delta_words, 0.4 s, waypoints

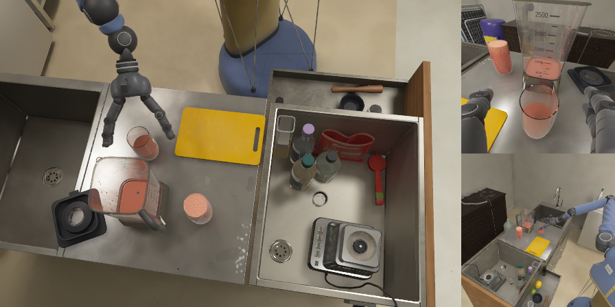R -325 1016 409, 8 52 -85, -100 0 -9, 152, tips 0 -90 177, 15 90 178, -15 90 178. Camera 2041, -6 94 33, 100 6 0

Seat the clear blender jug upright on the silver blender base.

R right 9 up 69 near 50 tipnear 12 cw 9t500498499i500500500m500500500
